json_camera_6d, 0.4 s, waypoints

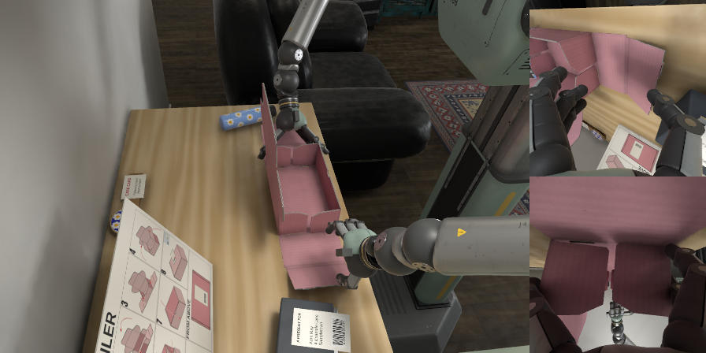R 90 -55 1192, 11 99 -4, 96 -10 27, 126, tips 0 -103 125, 23 65 146, 0 102 129, -23 72 145. L 165 169 866, -22 21 95, -1 98 -22, 79, tips 0 49 145, 23 -71 147, 0 -48 147, -23 -51 147. Base. Camera 852, 3 -70 -72
{"right": {"position": [0.090, -0.055, 1.192], "rotation": [-0.265, 0.071, 0.962, 0.958, -0.096, 0.271], "gripper": 0.126, "thumb": [0.000, -0.103, 0.125], "index": [0.023, 0.065, 0.146], "middle": [0.000, 0.102, 0.129], "ring": [-0.023, 0.072, 0.145]}, "left": {"position": [0.165, 0.169, 0.866], "rotation": [0.976, 0.058, 0.210, -0.011, 0.976, -0.218], "gripper": 0.079, "thumb": [0.000, 0.049, 0.145], "index": [0.023, -0.071, 0.147], "middle": [0.000, -0.048, 0.147], "ring": [-0.023, -0.051, 0.147]}, "base": [0.000, 0.000, 0.000]}

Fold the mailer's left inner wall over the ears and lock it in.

{"right": {"position": [0.086, -0.050, 1.196], "rotation": [-0.292, 0.067, 0.954, 0.952, -0.071, 0.297], "gripper": 0.126, "thumb": [0.000, -0.101, 0.127], "index": [0.023, 0.059, 0.148], "middle": [0.000, 0.102, 0.129], "ring": [-0.023, 0.059, 0.149]}, "left": {"position": [0.163, 0.220, 0.899], "rotation": [0.975, 0.061, 0.214, -0.022, 0.983, -0.183], "gripper": 0.080, "thumb": [0.000, 0.049, 0.145], "index": [0.023, -0.066, 0.147], "middle": [0.000, -0.047, 0.146], "ring": [-0.023, -0.049, 0.147]}, "base": [0.000, 0.000, 0.000]}
